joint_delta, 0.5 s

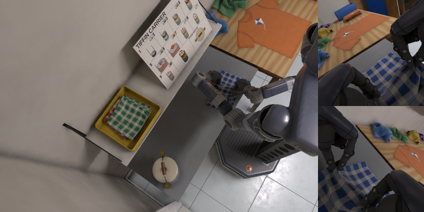R joints -16 -15 -38 99 -51 -91 111, 296 -79 69, 19 7 -98, 59 -81 6, 0, tips 15 37 125, 26 47 124, 6 50 125, -10 43 56, -22 42 51. L joints -20 30 -1 53 42 -87 -76, 414 -57 68, -23 -3 -97, 12 99 -6, 0, tips 16 -38 126, 25 -52 126, 9 -52 126, -10 -43 56, -22 -42 51. Torso joints 722. Base. Camera 205 588 1484, 29 -21 -93, -82 -56 -13

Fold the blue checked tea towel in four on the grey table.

R495487510519494511478501t503523491i495491496m499490495r500499500l500500500 L501487503531498495523500t502473489i495514494m497511494r500500500l501501501 B500500500
